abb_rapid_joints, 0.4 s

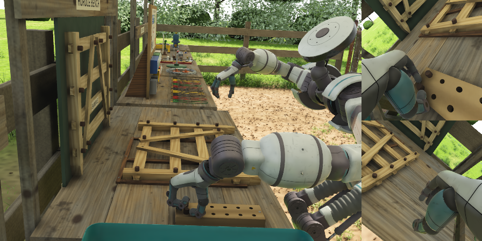R joints 144 100 -90 135 84 -72 27, 528 -424 159, -1 0 -100, 98 17 -1, 52, tips 21 22 153, 30 94 155, 5 94 155. L joints 105 76 -65 75 108 -61 -41, 775 635 33, 2 -1 -100, -84 55 -3, 11, tips 24 -36 133, 26 -81 135, 9 -54 92. Torso joints 272. Base. Camera 834 1540 588, -3 -96 -29, -100 2 5
T_ROB_R: MoveAbsJ [143.9,99.8,-89.5,135.0,84.2,-71.8,27.0], vmax, fine, tool0;
T_ROB_R: g_MoveTo 51.8;
T_ROB_R: Set_thumb [21.3,21.7,153.3];
T_ROB_R: Set_index [30.3,94.0,154.7];
T_ROB_R: Set_middle [5.4,93.9,154.5];
T_ROB_L: MoveAbsJ [105.0,75.8,-65.4,75.1,108.1,-61.4,-41.1], vmax, fine, tool0;
T_ROB_L: g_MoveTo 11.3;
T_ROB_L: Set_thumb [24.0,-35.8,133.1];
T_ROB_L: Set_index [26.2,-80.7,134.9];
T_ROB_L: Set_middle [8.9,-54.2,92.3];
Set_torso [272.0];
Set_base [0.0,0.0,0.0];

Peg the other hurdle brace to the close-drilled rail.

T_ROB_R: g_MoveTo 51.7;
T_ROB_R: Set_thumb [21.2,21.9,153.3];
T_ROB_R: Set_index [30.2,94.1,154.7];
T_ROB_R: Set_middle [5.5,93.9,154.5];
T_ROB_L: MoveAbsJ [104.9,75.7,-65.4,75.0,108.1,-61.2,-41.2], vmax, fine, tool0;
T_ROB_L: g_MoveTo 5.4;
T_ROB_L: Set_thumb [24.0,-39.7,133.1];
T_ROB_L: Set_index [26.2,-76.7,134.9];
T_ROB_L: Set_middle [9.0,-54.2,91.8];
